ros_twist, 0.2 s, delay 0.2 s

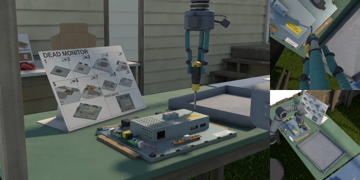R 541 -85 203, 0 0 -100, 100 -5 0, 37. Base. Camera -251 756 362, 79 -57 -20, -59 -81 0

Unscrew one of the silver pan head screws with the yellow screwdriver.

twist: {linear: {x: -0.006, y: 0.005, z: 0.001}, angular: {x: -0.01, y: 0.00, z: -2.23}}
gripper: {position: 0.028}
cmd_vel: {linear: {x: 0.000, y: 0.000}, angular: {z: 0.00}}
